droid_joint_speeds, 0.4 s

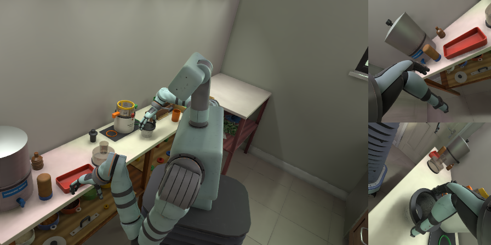R joints -21 65 24 101 129 -83 -45, 317 -483 63, 1 2 -100, 56 83 3, 81, tips 12 -13 102, 18 92 103, 3 90 105. L joints 18 2 -18 143 55 -155 82, 379 141 125, 0 0 -100, -100 0 0, 81, tips 13 10 103, 18 -89 104, 3 -89 105. Torso joints 212. Base. Camera 75 776 883, 3 -86 -50, -97 -14 19

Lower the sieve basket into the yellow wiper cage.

[-0.03, 0.03, 0.04, 0.02, 0.03, -0.01, 0.03, 0.05, 0.002, -0.002, -0.001, 0.000, 0.000, 0.000, 0.000, 0.000, 0.000, 0.00, 0.00, 0.00, 0.00, 0.00, 0.00, 0.00, 0.00, 0.000, 0.000, 0.000, 0.000, 0.000, 0.000, 0.000, 0.000, 0.000, 0.000, 0.000, 0.000, 0.000]
